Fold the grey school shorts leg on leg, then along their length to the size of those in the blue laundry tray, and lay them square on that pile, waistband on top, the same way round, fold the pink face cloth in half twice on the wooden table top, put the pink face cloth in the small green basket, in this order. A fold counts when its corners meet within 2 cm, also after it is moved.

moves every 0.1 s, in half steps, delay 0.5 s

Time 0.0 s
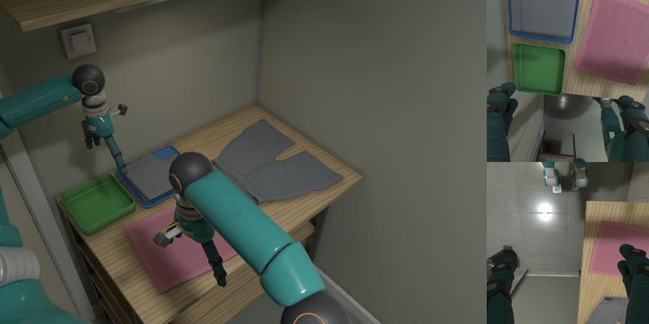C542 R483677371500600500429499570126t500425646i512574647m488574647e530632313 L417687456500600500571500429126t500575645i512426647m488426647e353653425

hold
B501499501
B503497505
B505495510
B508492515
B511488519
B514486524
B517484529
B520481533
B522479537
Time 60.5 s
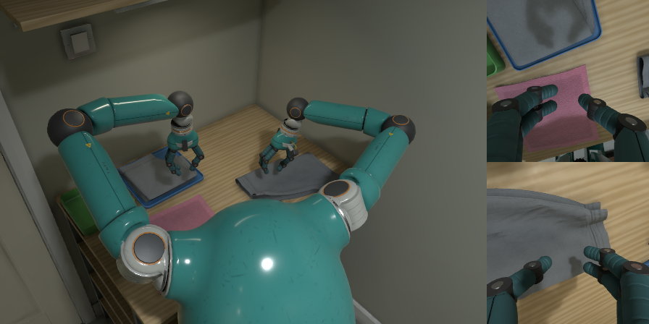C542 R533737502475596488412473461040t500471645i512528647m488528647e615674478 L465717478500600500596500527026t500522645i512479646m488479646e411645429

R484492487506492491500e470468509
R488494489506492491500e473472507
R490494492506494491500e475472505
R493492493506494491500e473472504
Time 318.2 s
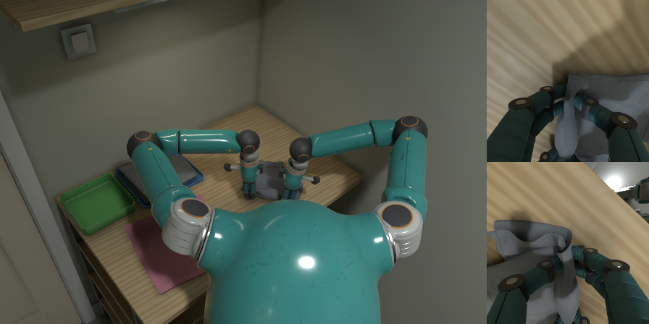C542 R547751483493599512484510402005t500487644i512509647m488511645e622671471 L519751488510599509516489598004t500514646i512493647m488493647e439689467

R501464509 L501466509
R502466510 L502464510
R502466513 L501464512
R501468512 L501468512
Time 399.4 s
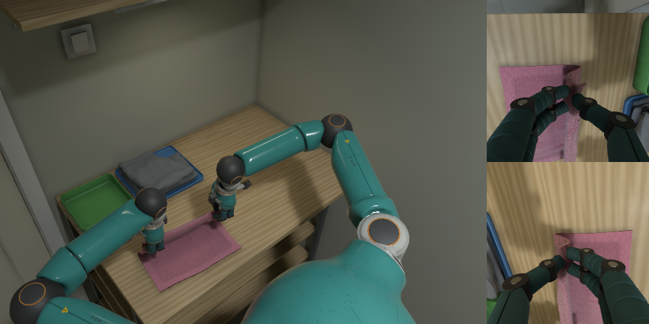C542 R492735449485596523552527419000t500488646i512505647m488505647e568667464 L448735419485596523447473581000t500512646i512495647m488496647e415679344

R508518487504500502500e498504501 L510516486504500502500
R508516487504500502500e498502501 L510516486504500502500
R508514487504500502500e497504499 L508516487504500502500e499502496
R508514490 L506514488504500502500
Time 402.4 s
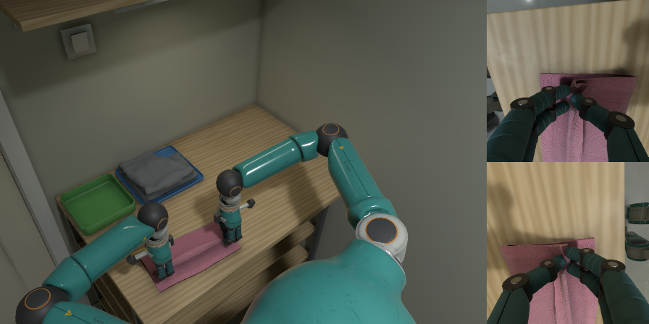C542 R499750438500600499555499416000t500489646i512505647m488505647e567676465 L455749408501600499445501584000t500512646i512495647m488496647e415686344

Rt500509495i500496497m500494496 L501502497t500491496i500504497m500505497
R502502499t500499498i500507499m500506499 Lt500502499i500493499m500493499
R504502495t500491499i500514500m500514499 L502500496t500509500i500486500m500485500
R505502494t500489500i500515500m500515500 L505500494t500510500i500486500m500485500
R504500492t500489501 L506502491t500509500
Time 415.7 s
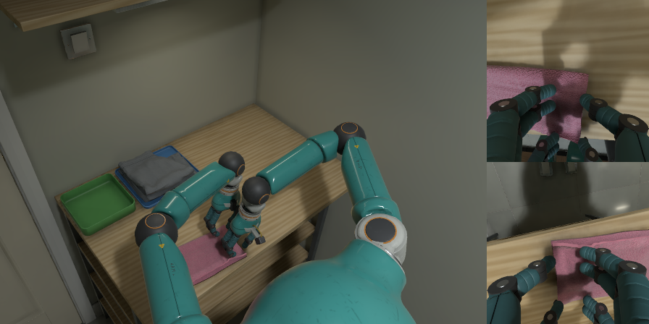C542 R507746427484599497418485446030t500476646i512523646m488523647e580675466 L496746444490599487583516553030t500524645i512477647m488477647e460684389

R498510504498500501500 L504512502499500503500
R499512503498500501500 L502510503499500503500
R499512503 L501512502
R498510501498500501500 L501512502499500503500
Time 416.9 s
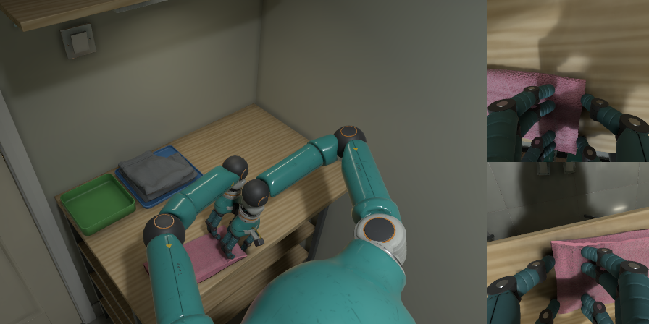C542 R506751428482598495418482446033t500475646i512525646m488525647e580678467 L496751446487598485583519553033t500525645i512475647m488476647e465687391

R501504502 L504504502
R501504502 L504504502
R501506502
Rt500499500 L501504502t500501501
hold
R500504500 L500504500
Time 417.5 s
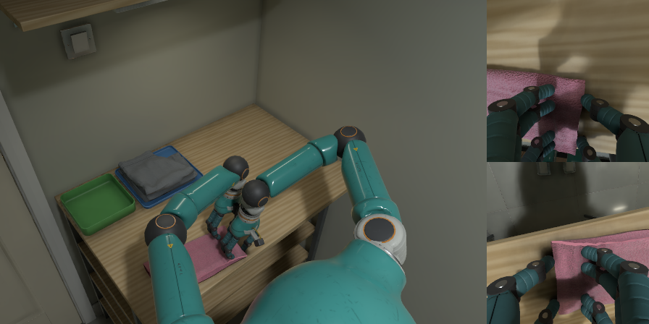C542 R506752429482598495418482446033t500474646i512525646m488525647e581678467 L497751446486598485583520553033t500525645i512475647m488476647e465687391

Ri500499500
R500504500 Lt500503501
hold
Rt500498501
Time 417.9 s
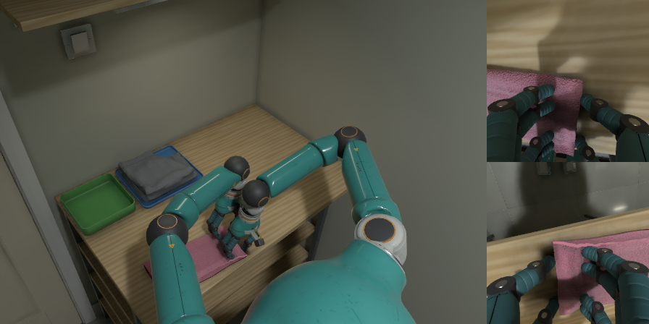C542 R506752429483598495418483446032t500475645i512525646m488525647e581678467 L497751446487598485583520553032t500524645i512475647m488476647e466687391

Lt500504501
Ri500499501
hold
Rt500497501 Lt500504501
R500506500 L500506500502500499500
R500506500502500496500 L499506498502500496500t500505501
R500506500504500495500i500500499 L499506498502500496500
R500506500502500496500 L500504500502500496500
Rt500497501 L500506500501500497500
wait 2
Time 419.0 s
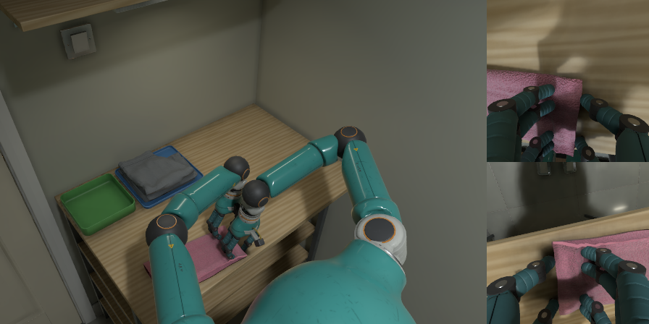C542 R506752429483598495418483446032t500475645i512524647m488525647e580678467 L497751446487598486583518553032t500524645i512475647m488476647e464687391

hold
Rt500496501
Li500501500
hold
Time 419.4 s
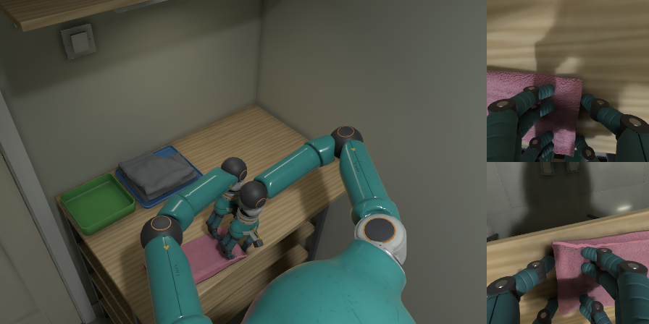C542 R506752429485599497417486445032t500475645i512524646m488525647e579678466 L497751446490599487583515553033t500526645i512475647m488476647e463687390

Lt500504502
R500504500t500502501i500496500m500496500 Lt500499501i500504500m500505500
R499504498t500504500m500495500 L499504498t500496501i500505500m500506500
R496504498498500501500i500496500 L496504498498500501500t500495500i500505500
R495504496t500505500i500495500m500495500 L492504496497500502500t500494500i500505500m500506500
R495504496498500504500t500505500m500495500 L492504496496500505500t500494500i500505500m500506500
R493504497i500496500m500495500 L492504496t500494500i500505500m500506500
R495504496498500504500t500505500i500496500m500495500 L495504496498500504500t500494500i500505500m500506500
R492502496t500505500i500496500m500495500 L492504496t500494500i500505500m500506500
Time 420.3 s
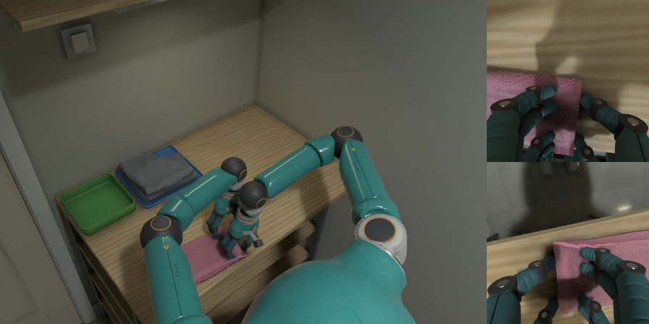C542 R506752428485599496417486445027t500477645i512521646m488521647e578678466 L497751446490599487583515553026t500523646i512479647m488480647e462687390

R493504497497500502500i500496501m500495500 L492502496497500502500t500494499i500505500m500506499
R495504496t500505500i500497501m500495500 L492504496497500502500t500494499i500505500m500507499
R495502496499500503500t500505500i500496501m500495500 L495504496498500504500t500493499i500505500m500507499
Rt500505500i500495500m500494500 Lt500498499i500506499
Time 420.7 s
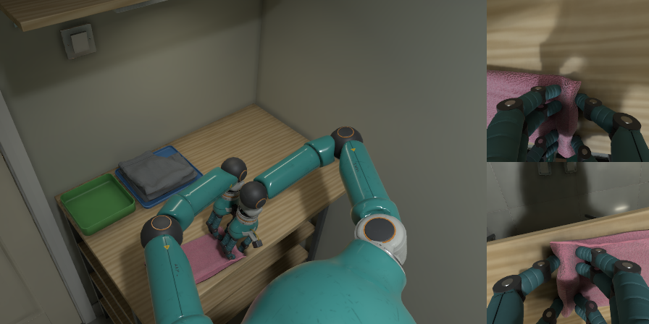C542 R505752428483598495418483446016t500482645i512516646m488516647e579679466 L496752445487598486583518553014t500516646i512485647m488486647e463687390

Rt500500499i500494499m500493499 Li500507499m500507499
R499506498t500500499i500493499m500492499 Li500507499m500502499
Rm500491498 Li500504499m500502499
Ri500494499 Lt500492497i500505497m500506497
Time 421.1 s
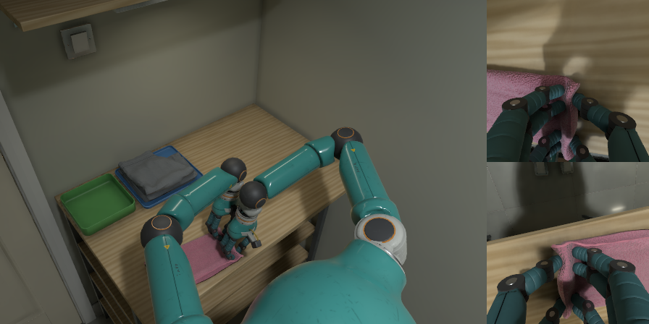C542 R504752427481598494418481446010t500486646i512513647m488512647e579679467 L495751444485598484583521552007t500513646i512488647m488490648e463687390

R501504502t500504499i500497499m500495498 Lt500487495i500508496m500510496
Rt500509497i500493497m500492496 Lt500484493i500512495m500513494
Rt500514494i500490495m500488494
Rt500515494i500489495m500487494
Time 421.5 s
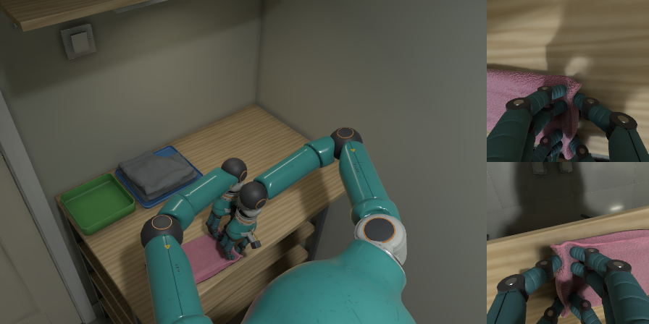C542 R503752427480598494418480446009t500483646i512510647m488509648e578680467 L494751444485598484582522552007t500515646i512490648m488492648e463687390

Li500511495m500512495
R502504499
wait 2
R498498497 L496496498501500497500
R494490495501500497500 L492488496
R490484492 L489482495502500496500
R487480492502500496500 L488480494
R487476492502500496500 L485478493502498496500
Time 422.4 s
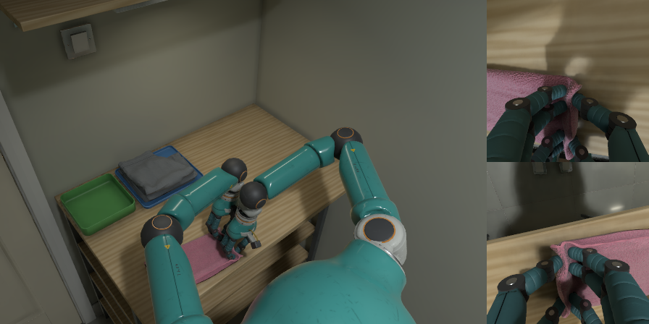C542 R503752427480598494418480446005t500486645i512508646m488507647e579680467 L494752444485597484582522552004t500513646i512491647m488493647e463687390

R486476490502500496500 L484476491502498496500
R482476488502502496500 L482476488504500495500
R479476488502502496500 L479476488504500495500
R478476486502500496500 L478474486502500496500
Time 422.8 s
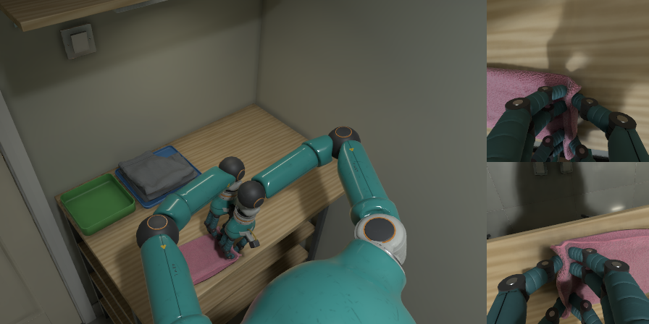C542 R502749426482598495418482446004t500486645i512508646m488507647e575678466 L493749443487598485583519552004t500513646i512491646m488493647e459685389

R478474486502500496500 L478474486502500496500
R478472486504500495500 L478474486504500495500
R477474484504500495500 L478474486504500495500
R477474484502500496500 L478474486501500494500
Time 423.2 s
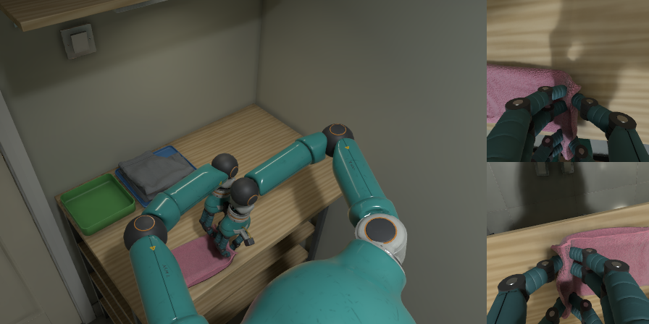C542 R498744424485599496417485446004t500486645i512507646m488507647e569675465 L489743441490599487583515553004t500513646i512491646m488493647e452683386

R478474486502500496500 L476472487501498494500
R478474486502500496500 L476474487504498495500
R478474486504500495500 L478474486504500495500
R478474486504500495500 L478476486502500496500
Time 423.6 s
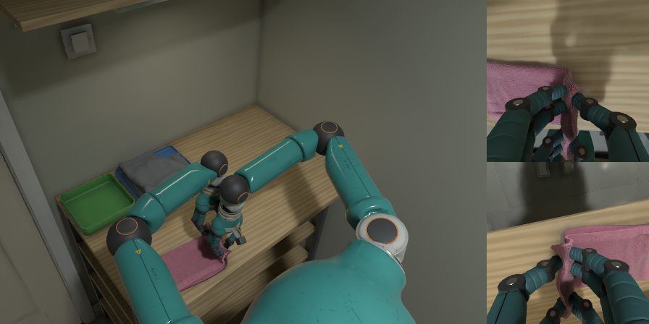C542 R494738420488599499417490445004t500486645i512507646m488507647e561672463 L484738438493599490584511554004t500513646i512491646m488493647e445680381

R478478486502502496500e469480483 L478478486502500496500
R478480486502502496500e471480483 L478480486502500496500
R479482488502500496500 L479482488502500496500
R481484486 L481484486502500496500
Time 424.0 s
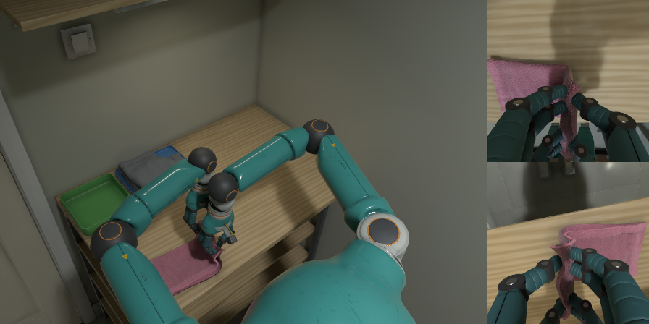C542 R489732417492600500417493445004t500486645i512507646m488507647e554668460 L480732435497600492584507554004t500513646i512492646m488493647e438677376

R482486488501500497500 L482488488502500496500
R483486490502500496500 L484488491
R487490492 L487490492501500497500
R494494495 L492494496
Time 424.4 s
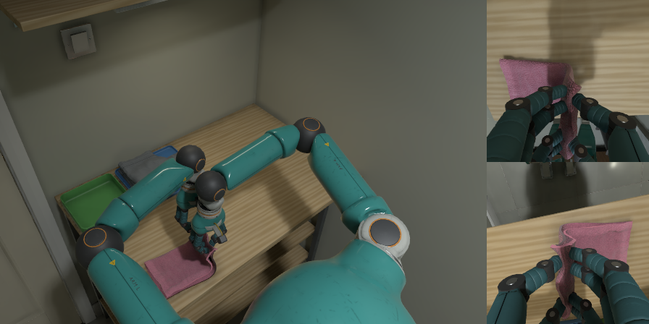C542 R484727414495600503416497446004t500486645i512507646m488507647e547665456 L475727431500600494584503554004t500513646i512492646m488493647e433676372

R499498498
L500500500
hold
hold
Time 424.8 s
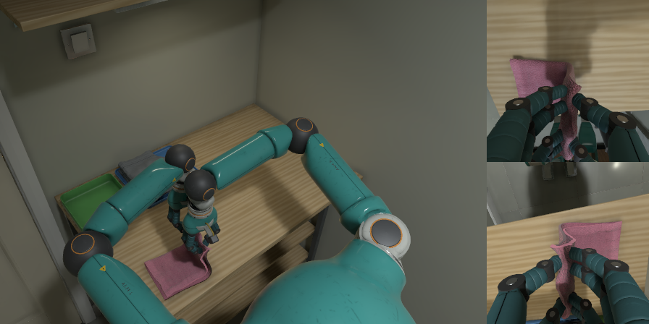C542 R481724412497600503416500446004t500486646i512507646m488507647e543663454 L472724429503600495584501554003t500513646i512492646m488493647e431675369

hold
Le501480497
Le502460496
Le503446491
Le508444494
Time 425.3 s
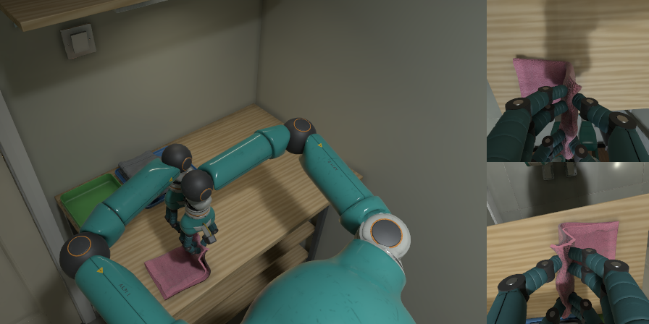C542 R480724411497600504416500446004t500486646i512507646m488507647e542663453 L471723429503600495584500554003t500513646i512492646m488493647e430675368

Le511444495
Le512452496
Re500498500 Le514450495
R499500498502500499500 L499500498502500499500e511462495
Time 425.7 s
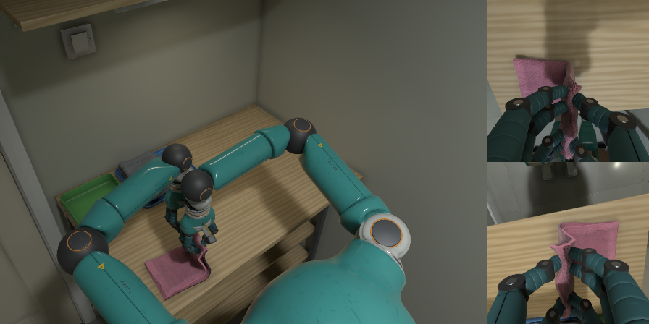C542 R480724411497600504416500446004t500486646i512507646m488507647e542663453 L471724429503600495584500554003t500513646i512492646m488493647e430668367

R492504496502500496500 L494502495502500496500
R485504493504500495500 L487504492504500495500
R483508490504500495500 L483508490504498495500
R482508488504502495500 L482506488504498495500
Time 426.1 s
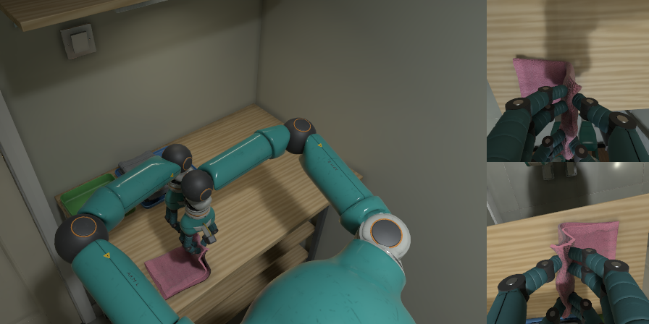C542 R480723411497600504416500446004t500486646i512507646m488507647e542663453 L471723429503600495584500554003t500513646i512492646m488493647e433656366

R482508488505500494500 L482506488504500492500
R481510486507500493500 L479508488504500492500
R478512486506500491500 L478512486504500492500
R478512486504500492500 L478514486506498491500
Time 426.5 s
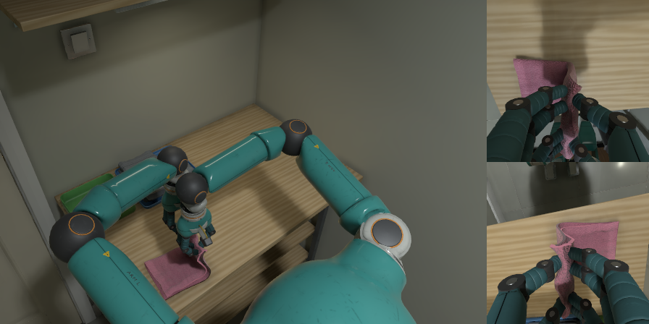C542 R477725410501600506416504446004t500486646i512507646m488507647e538663450 L468724427506600497584496555003t500513646i512492646m488494647e431655362

R479514488506500491500 L477516484506498491500
R478518486506500491500 L478518486506500491500
R478520486507500493500 L478520486506500491500
R478522486507502493500 L478522486508500490500
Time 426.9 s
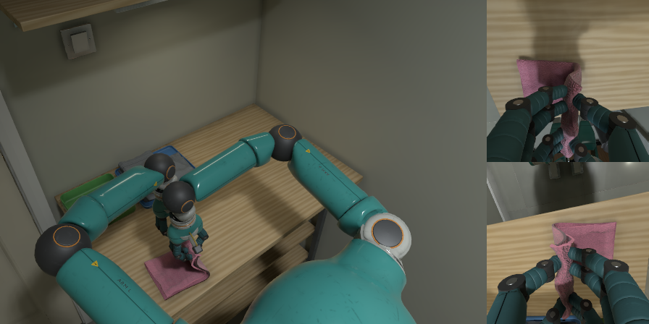C542 R473727407506599510416511446004t500486646i512507646m488506647e530664445 L464726424512599501583490555003t500513646i512492646m488494647e426657357

R481522486508502490500 L478522486508498490500
R481524486508500490500 L478522486506498491500
R479524488506500491500 L481524486506500491500
R482524488506500491500 L482526488508500490500
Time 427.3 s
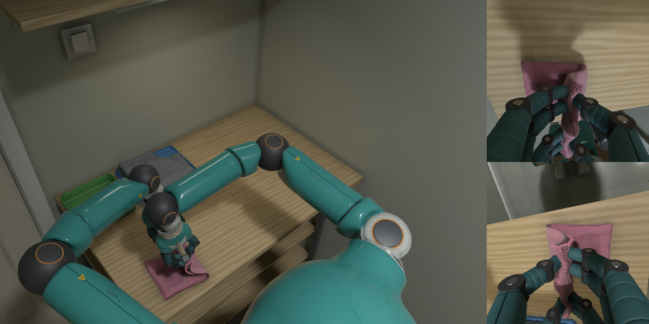C542 R469731404513598514417519447004t500485646i512506646m488506647e523666437 L459730421519598505582481555003t500513646i512492646m488494647e420661350

R482524488506500491500 L482524488508498490500
R482524488506500491500 L482524488506498491500
R486524490506500491500 L485524489506500491500
R487524492507500493500 L486524490506500491500
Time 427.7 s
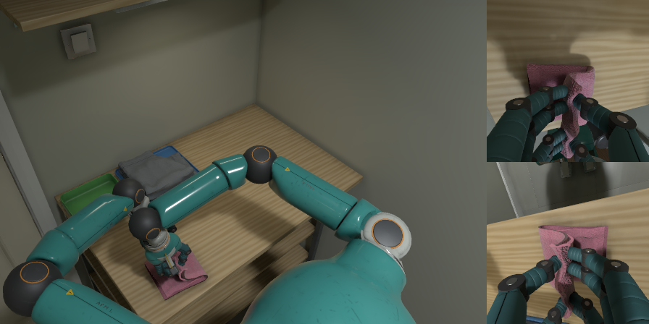C542 R464736401520596519419527449003t500485646i512506646m488506647e516670429 L455735419526596510580473554003t500513646i512492646m488494647e416665342

R487522492507500493500 L487524492505500494500
R487520492505500494500 L488522494505498494500
R490520492505500494500 L491520494505498494500
R491520494505500494500 L491518494504500495500
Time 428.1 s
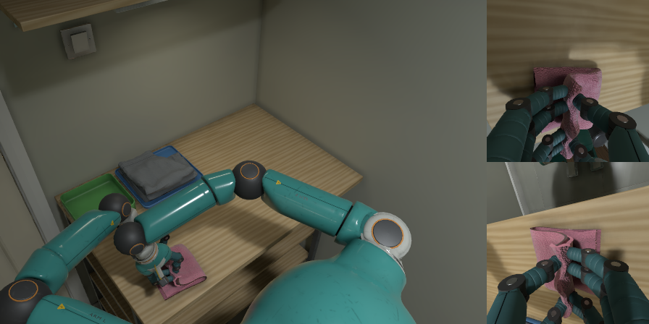C542 R461741399527593523421536450003t500485646i512506645m488506647e510674420 L451740416533593515577464553003t500513646i512492646m488494646e413670336

R494516495504500495500 L493518493504500495500
R495512496502500496500 L494514495504500495500
L497508499
R500502500502500499500
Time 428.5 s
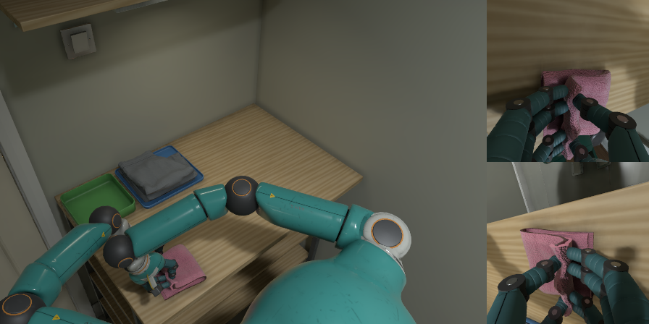C542 R458746398532591527423542452003t500485646i512506645m488506647e506679412 L449745415537591520574458552003t500513646i512493646m488494646e412674332

hold
hold
hold
L500500500
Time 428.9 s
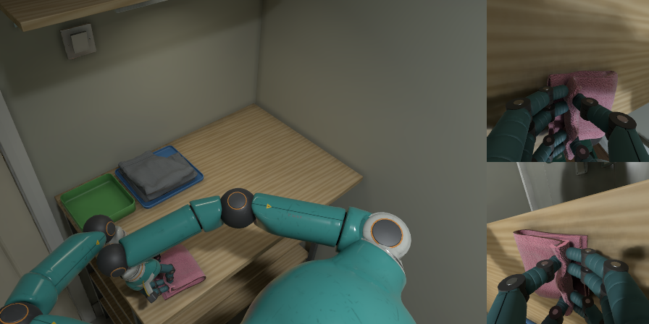C542 R457748397535589529424545453003t500485646i512506645m488506647e505682407 L448748414540589522573454551003t500513646i512493646m488494646e411676330

hold
R500498500 L500496500e501488502
R500494500e500490500 L503494501e503484505
R503492501 L504492502
R505492504 L504490502
R508494504 L508492504
R508494504 L509494506
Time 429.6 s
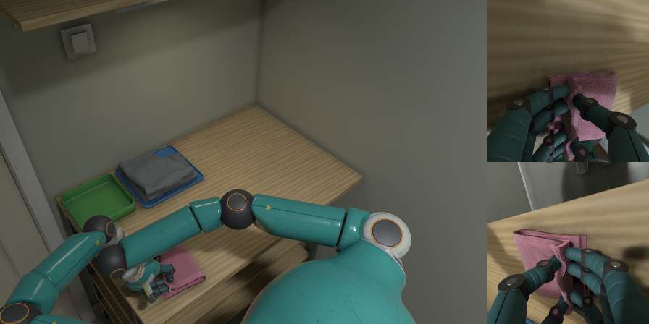C542 R457748397535589529424546454003t500485646i512506645m488506647e505682406 L448748414540589521573455551003t500513646i512493646m488494646e411675330

R509500503 L510500508499500498500
R509504503 L509504506
R507508503 L507508503
R503508501 L503508501
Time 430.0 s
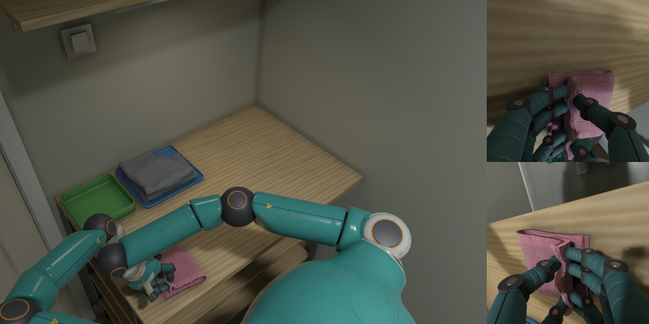C542 R458747397535589529424546454003t500485646i512506645m488506647e505680407 L448746414540589521573455551003t500513646i512493646m488494646e411673331

R500508500 L500510500
R499508498 L500510500
R500506500
hold
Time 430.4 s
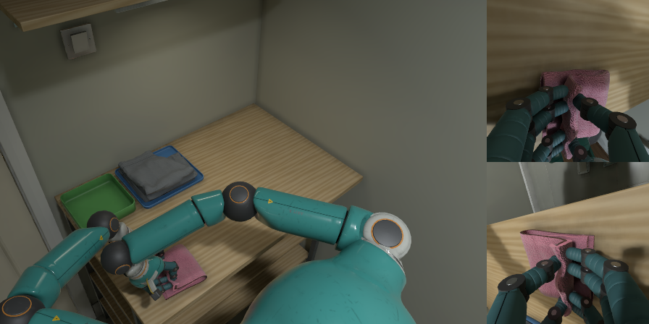C542 R460747398535589529424546454003t500485646i512506645m488506647e506679411 L451746416541589521573455551003t500513646i512493646m488494646e412674333

L500500500
hold
hold
R504494502498500501500 L504492502499500503500
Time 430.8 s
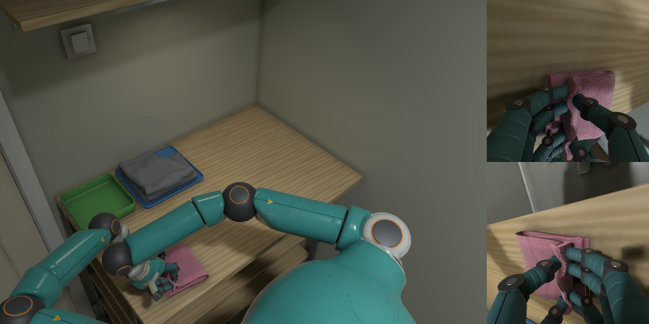C542 R460749398535589529424546454003t500485646i512506645m488506647e506680410 L451748415541589521573454551003t500513646i512493646m488494646e412675333

R506484505496500505500 L506484505498500504500
R510478508495500506500 L510478508497500507500
R513476508495500506500 L511476509496500508500
R513474508495500506500 L514474510494500509500
R517472510496500508500 L515474511494500509500
